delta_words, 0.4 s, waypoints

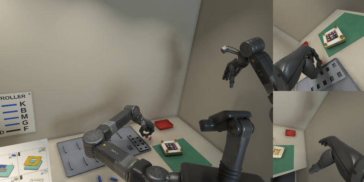R 499 305 945, 0 100 0, 14 0 99, 96, tips 15 -12 123, 21 106 124, 4 106 125, -13 107 122, -28 104 102. L 139 731 1019, 5 100 4, -88 7 -47, 0, tips 18 -38 106, 20 -53 108, 6 -45 65, -10 -42 57, -21 -41 52. Base. Camera 1599, 4 39 92, 99 -10 0

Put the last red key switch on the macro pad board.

R right 0 L right 98 down 2 near 40 cw 8t501497498i500503498m500500500r500500500l500500500 B500500500
